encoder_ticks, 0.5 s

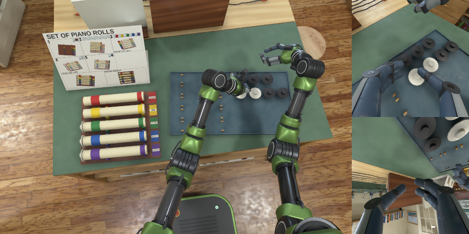R joints 21 47 80 21 -70 -138, 806 -357 181, 49 57 -65, -76 65 0, 17, tips 0 -18 145, 12 17 147, -12 17 146. L joints -28 53 62 50 -92 64, 708 -237 128, 45 -49 -74, -76 -64 -4, 28, tips 0 23 145, 12 -22 146, -12 -22 147. Torso joints 488. Base. Camera 251 115 1194, 30 -3 -95, -13 -99 0
2289,2588,2953,2282,1250,477,17,0,-18,145,12,17,147,-12,17,146,1734,2656,2750,2618,1002,2772,28,0,23,145,12,-22,146,-12,-22,147,488,0,0,2048

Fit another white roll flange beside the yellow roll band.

2288,2588,2953,2281,1251,477,17,0,-17,146,12,17,147,-12,17,147,1662,2626,2703,2610,1106,2466,28,0,24,146,12,-22,146,-12,-23,147,488,0,0,2048
